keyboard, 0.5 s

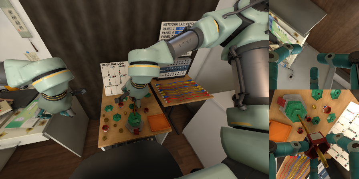R 1 316 313, -10 90 43, -19 -44 88, 42, tips 0 -19 134, 30 16 148, -31 17 148. L -320 325 227, -48 87 15, 83 50 -25, 41, tips 0 14 133, 31 -18 147, -31 -17 147. Base. Camera 614, 0 66 75, 100 0 0

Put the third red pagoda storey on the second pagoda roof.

R> d1 f113 x14 L> x1
